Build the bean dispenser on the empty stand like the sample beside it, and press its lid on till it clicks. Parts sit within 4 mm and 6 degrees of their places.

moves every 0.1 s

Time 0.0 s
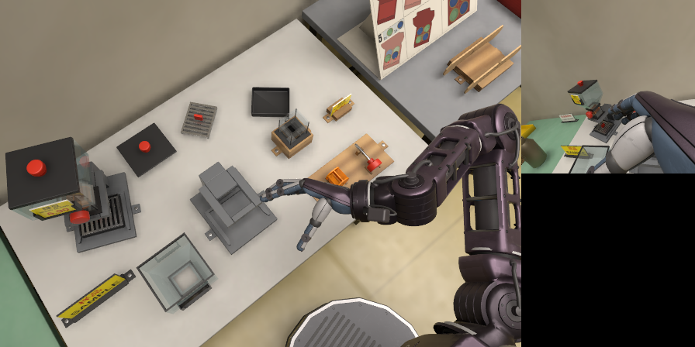C568 R509662295427546450443500582081t513490603i518589604m503590605r489590602l476588586e603667337

R500500499
hold
Ri501500500r500491501l500498501
Rm501500500r500464495l502480506
Ri502500500m502500500r502446473l505455497
Rr502456456l506448473
Rl504466460
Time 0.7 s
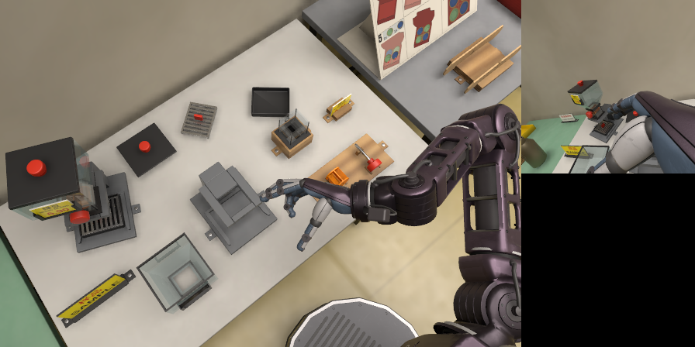C568 R509662295427546450443500582081t513490603i520589604m505590605r491537578l481543583e604667337

hold
Rl500500488
Rr500500498l501500497
Rr500500498l501500498
R499500500501500500500
R500502501502499500500r500500498l500500499e500506500
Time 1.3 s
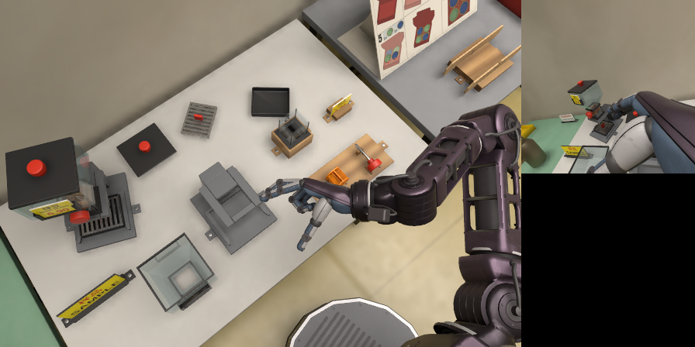C568 R509662295427546450443499582081t513489603i520589604m505590605r491533558l483532551e604667337

R500504504502499500500l500500499e502511501
R501506507503498499500e504514501
R502507510505498499500l500501499e506517501
R503508512506498499500r500501499e507520501
R505511515507499499500e508522500
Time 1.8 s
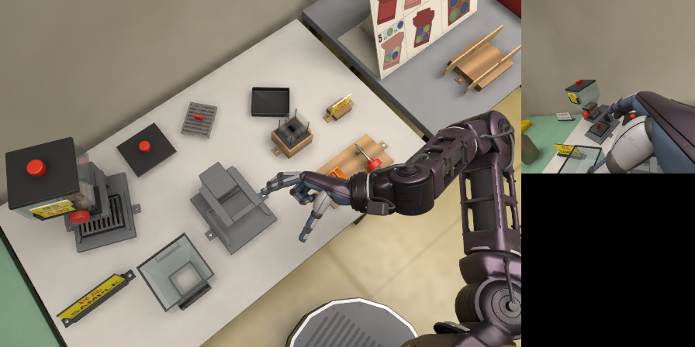C568 R510666300429551451440495580081t513489603i520589604m505590605r491533556l482533550e605674338

R506514518508499498500
R508516521509499497500e513526497
R510517524510499497500e514530496
R512521526511499496500e516530494
R514523528512500495500e520524492
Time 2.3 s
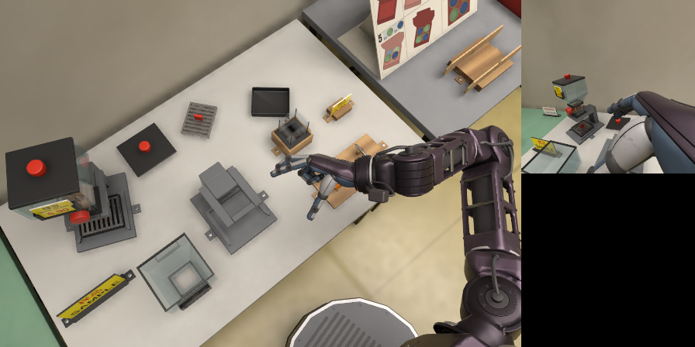C568 R515675312433562459439485577081t513489603i520589604m505590605r491534556l482533550e611686336

R517524528513500493500e520521491
R519525529514500492500e522519490
R521527529515500491500e524517489
R523527529515499490500e525513488
R525525526515499489500e524510488
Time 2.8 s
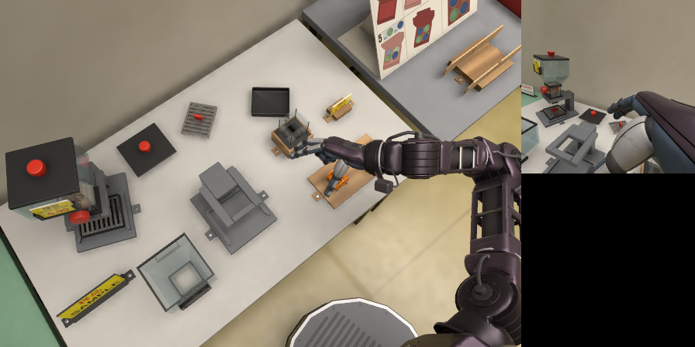C568 R526688327443578475435476572081t513489603i520589604m505590605r491534556l482533550e622695331

R526524525515498488500e524506488
R526522522515498488500e522504489
R524520520514498488500e520501490
R523517518513497488500e518499491
R521514515512497489500e517497491
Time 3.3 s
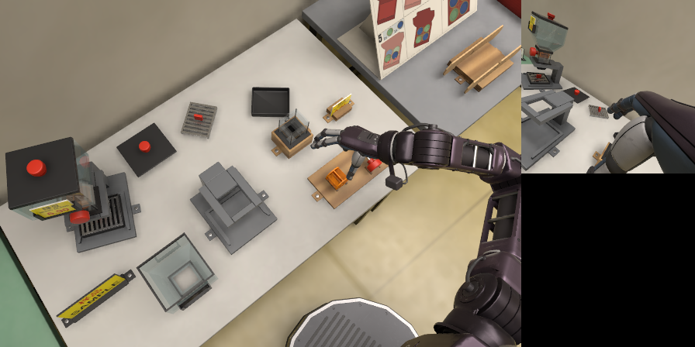C568 R539698338460592493427473563081t513489603i520589604m505590605r491534556l482533550e632697326

R518512512511497490500e513497493
R516510510509497491500e511497494
R513507508507497492500e508497496
R509505506505498494500e505497497
R506503504504499496500e503497498
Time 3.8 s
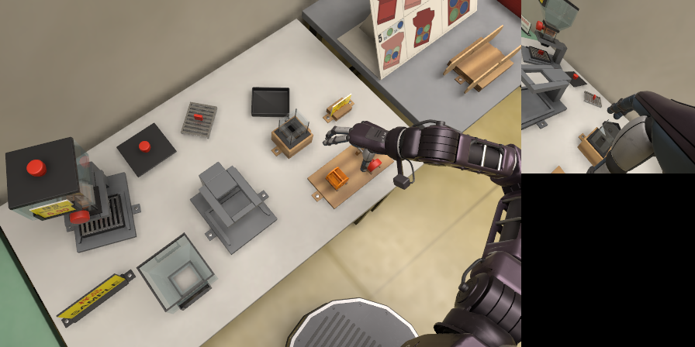C568 R546702343472596503421475557081t513489603i520589604m505590605r491534556l482533550e637695323

R503501502502499498500
hold
R499500499
hold
hold
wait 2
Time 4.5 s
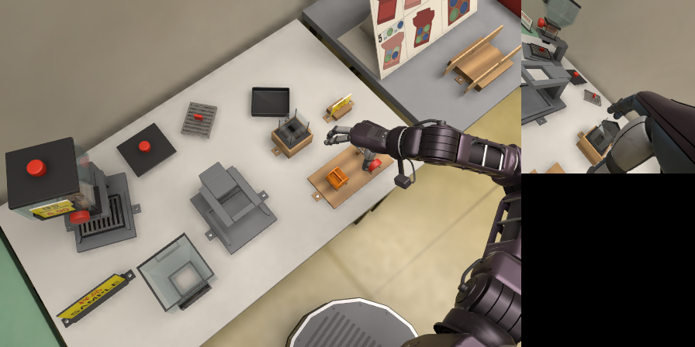C568 R547703344473596504421476556081t513489603i520589604m505590605r491534556l482533550e638695323

R499499499
hold
R498499498
hold
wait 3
R499497500e500498499
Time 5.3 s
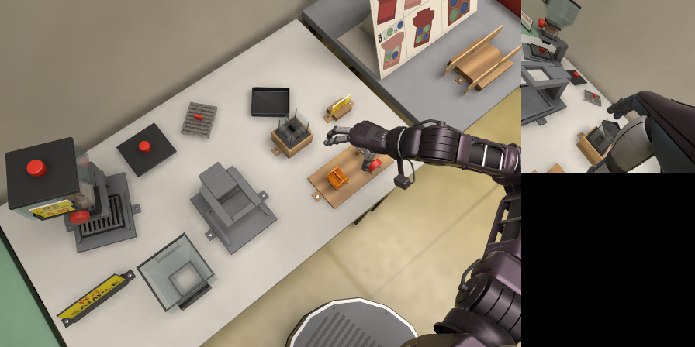C568 R547702343473596504421476556081t513489603i520589604m505590605r491534556l482533550e638694323

R499491500e500492499
R499483499e500485499
R500477499e500479500
R499471499e500473502
R499474499e500476501
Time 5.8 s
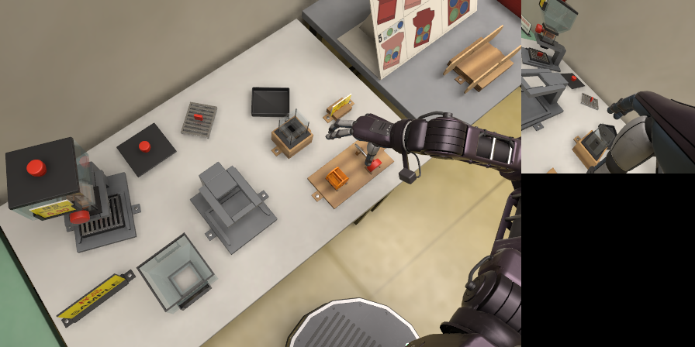C568 R547694343473596504421476556081t513489603i520589604m505590605r491534556l482533550e638686323

R499475499e500477500
R499477499e500479499
R499475499e500477500
R499477499e500479500
R499480499e500481499
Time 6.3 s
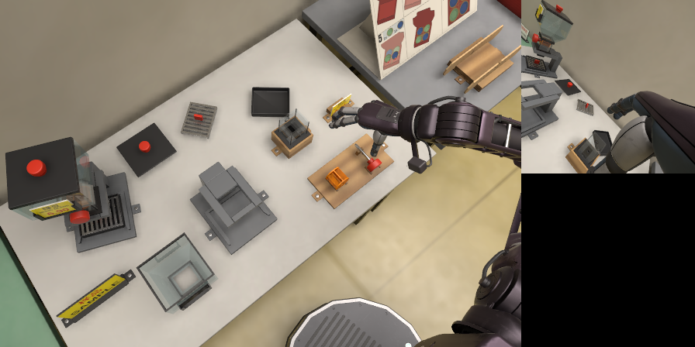C568 R547682343473596504421476556081t513489603i520589604m505590605r491534556l482533550e638674323

R499479499e500481499
R499476499e500478499
R499475499e500477500
R499477499e500479500
R499481499e500482499
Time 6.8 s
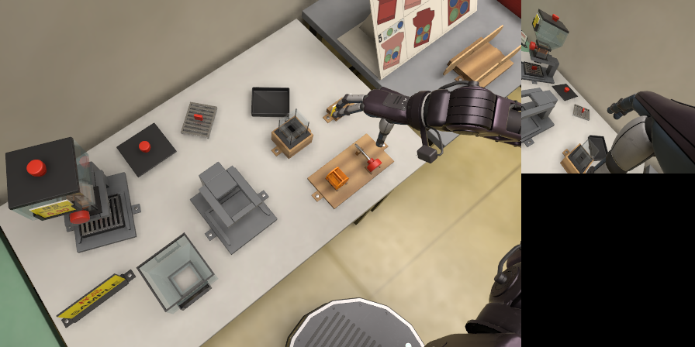C568 R547672343473596504421476556081t513489603i520589604m505590605r491534556l482533550e638663323

R499487499e500487498
R499494499e500495498
hold
hold
hold
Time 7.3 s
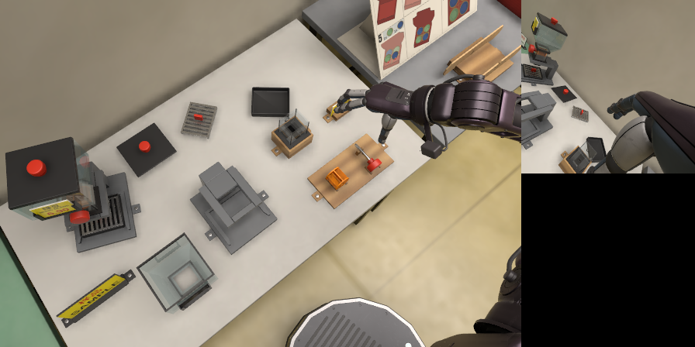C568 R547668343473596504421476556081t513489603i520589604m505590605r491534556l482533550e638660323

hold
B500499501
B503495509
B508487523
R499500501 B513478540
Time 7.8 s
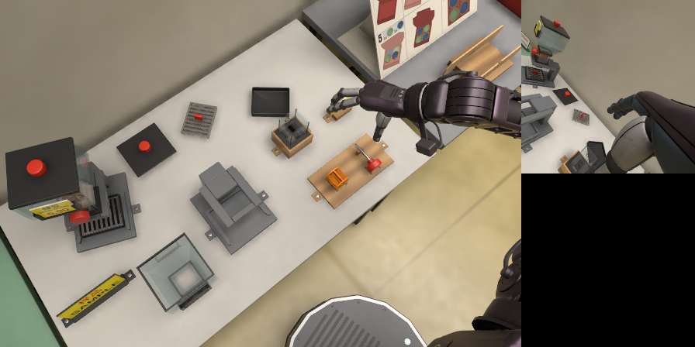C568 R542667344473596503418475552081t513489603i520589604m505590605r491534556l482533550e635660327

B518471554
B523465565
B526461572
B526459574
B526460574
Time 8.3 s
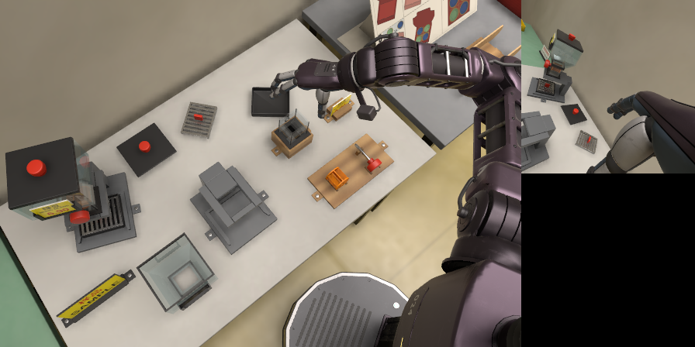C568 R515668355473596496408476532081t513489603i520589604m505590605r491534556l482533550e611660357

B525462571
B522467562
B517473550
B512480537
B506489521
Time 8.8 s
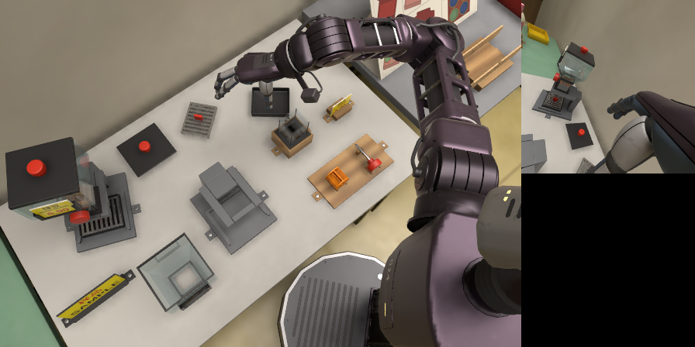C568 R491668357475596491404476514081t513489603i520589604m505590605r491534556l482533550e583659379

hold
hold
hold
hold
hold
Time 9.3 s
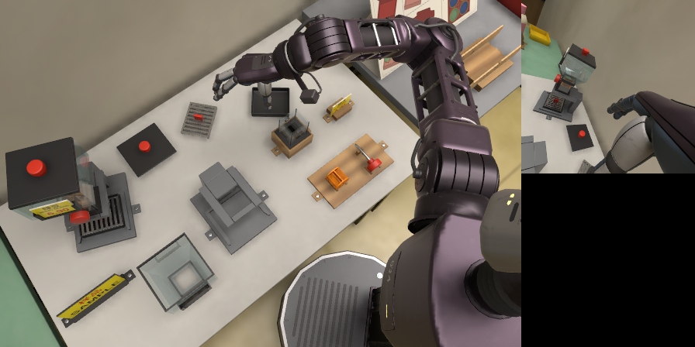C568 R492667356474596492404476514081t513489603i520589604m505590605r491534556l482533550e582660379

hold
hold
hold
R505504507t500511501i500486501m500488500e506512496
R510510516t500512501e513522492
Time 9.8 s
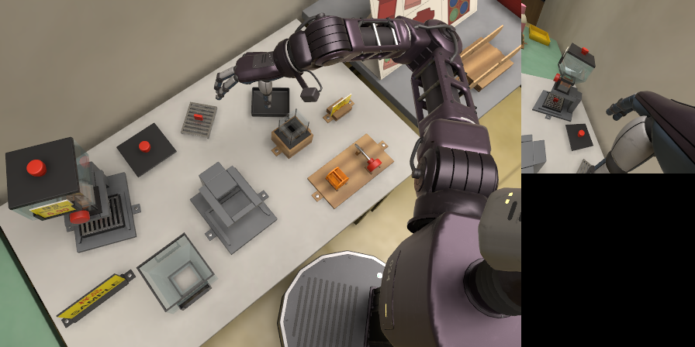C568 R492669358474596492404476514075t513495604i520581606m505584605r491534556l482533550e582661379

R518516524500500501500t500513501i500487500m500488500e523531487
R524519527501500502500t500512500i500490500m500488500e530531483
R531523529504500504500t500512500i500488500m500488500e538537475
R536526531506500506500t500512500i500488500m500488500e539542466
R539531531507499506500t500511500i500493500m500488500e538542461
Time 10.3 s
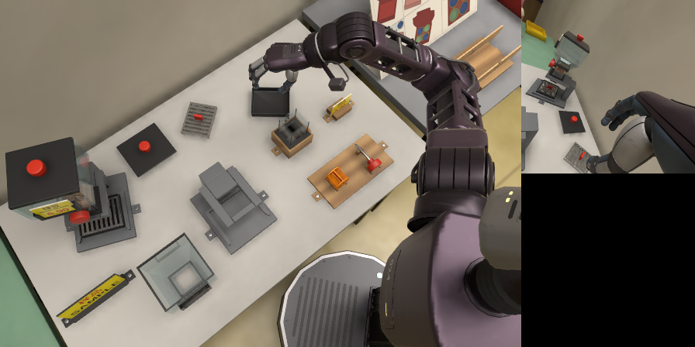C568 R506679372468595496406469512038t513513605i520563605m505565605r491534556l482533550e597678369

R538534530508499505500t500508500i500495500m500495500
R535537528508499503500t500503500i500497500m500495500
R531539527508499501500t500499500i500499500m500499500
R527543526509498498500t501509498i500494499m500493498r500500499
R523546525509499495500t500501500i500499500m500499500r500500499
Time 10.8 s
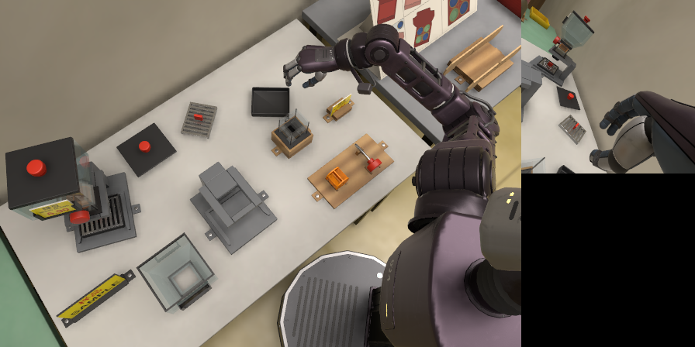C568 R522698387465593507407465505023t513521604i520557605m505557605r492534555l482533550e610691352

R516550523509499493500t501511498i500494499m500495499l500500499
R510552521509500491500t499498501i500502501m500502501r500500501l500500501
R502553520510500490500i500502500r500500501l500500501
R497553519510501488500
R490553517511502486500
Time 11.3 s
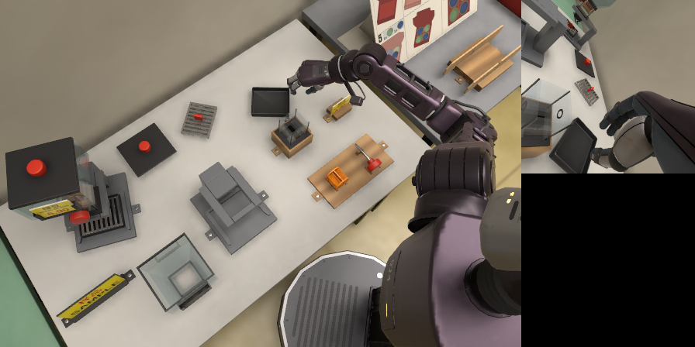C568 R526724398481596522402480501024t512521605i520558605m505558605r492534556l482533550e609694349

R486551514511502484500
R484545511510503485500
R486534509508503487500
R491520505505502492500
R496507501
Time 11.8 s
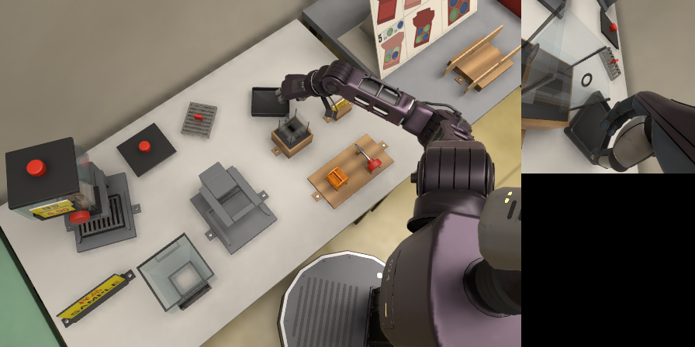C568 R521741403501594534400500504025t512521605i520558605m505558605r492534556l482533550e599697352

hold
hold
hold
R498510502
R498520504
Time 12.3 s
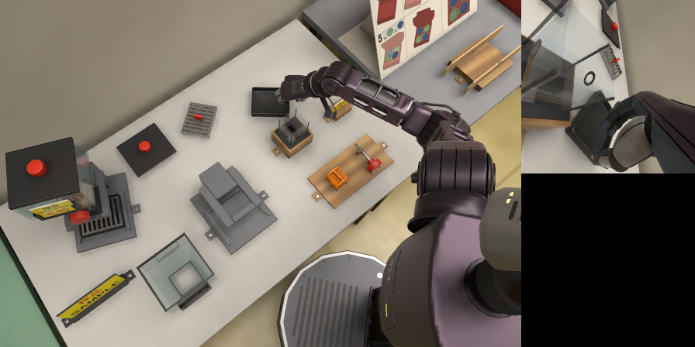C568 R521742403501594534400500504025t512521605i520558605m505558605r492534556l482533550e598698352

R498526506
R499525507
R499521506
R500516505
R500509502
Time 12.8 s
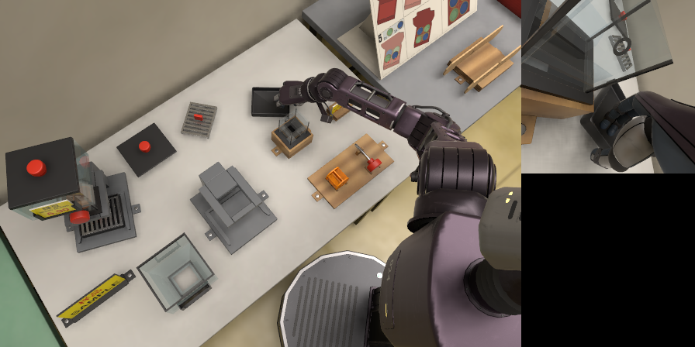C568 R520754407501594534400500504025t512521605i520558605m505558605r492534556l482533550e594700352

hold
hold
hold
Rt500507500i500497501m500495500
hold
Rt500507499i500496500m500494499
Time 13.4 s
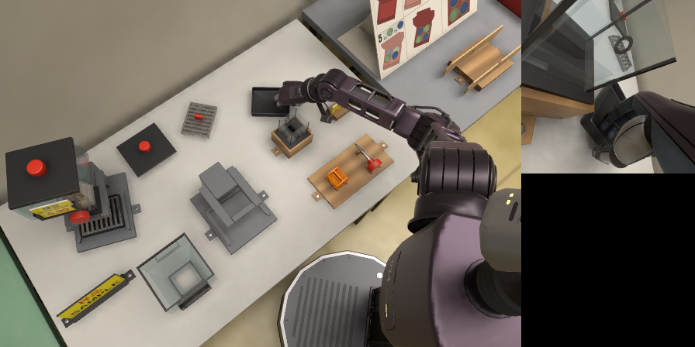C568 R520754407500594534400499503017t512526605i520557606m505554605r492534556l482533550e594700352

Rt500506500i500493500m500494500
Rt500505500m500495500
Rt500504500i500494500m500495500
Rt500505500i500493500m500495500
Rt500501499i500493499m500495500
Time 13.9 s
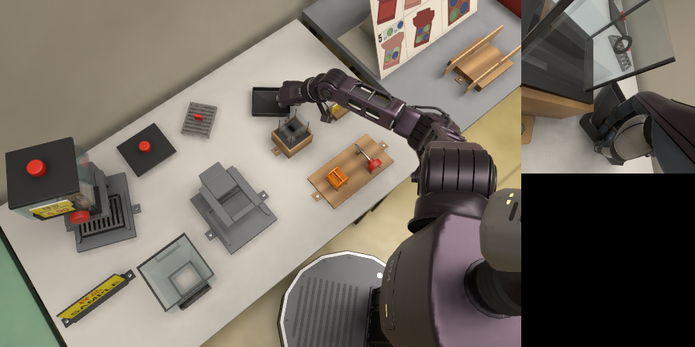C568 R520754407500594535400499504004t512531605i520549606m505546605r492534556l482533550e594700352

Ri500492499m500495500
Rt501506498i500497499m500499499r500500499
Rt501514496i499496498m500496497r500500498l500500498
Rt502520493i499495497m499494496r500500497l501500498
R500501499t502520492i499494497m499493496
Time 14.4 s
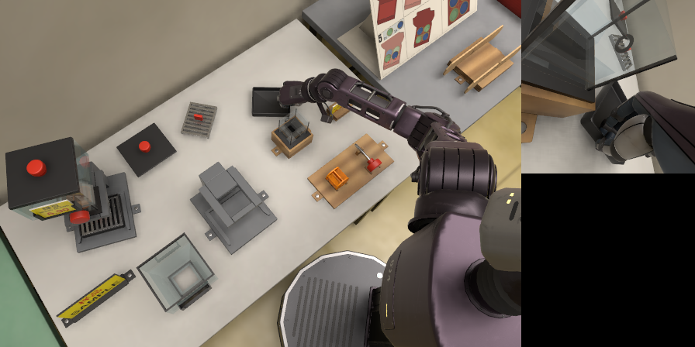C568 R520754407501594534400499504000t512534604i519544605m505545605r492534554l482533549e594700352

Rr500500498l501500498
Rt502518493m500492496r500500498
Rr500500498l500500498
Rr500500498l500500498
hold
R500498499500499503500r500500498l500500498
R500492499500499508500e507501494
R501486499500500514500t502515494m499493496r500501498l500501498
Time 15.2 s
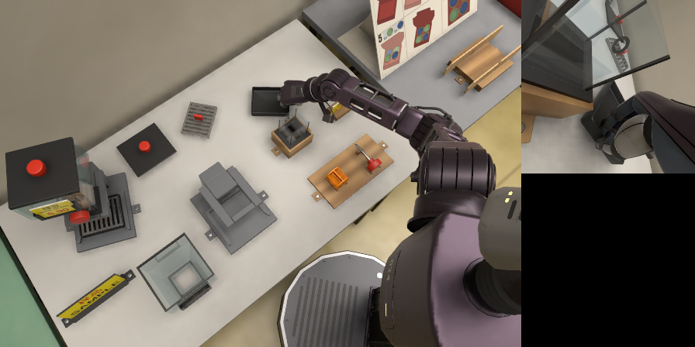C568 R520753407494594534400493503000t513534604i520545605m506545605r492533549l482533545e595700351

R502481498500500518500t501512495i499495498m499494496r500501498
R504476500500498518500
R506469503501495516500t502513495i498494498m498491495r500501499l500501499
R508460505500491511500t502514494i498493497m498489494
R511451505500487506500t502515494i498492497
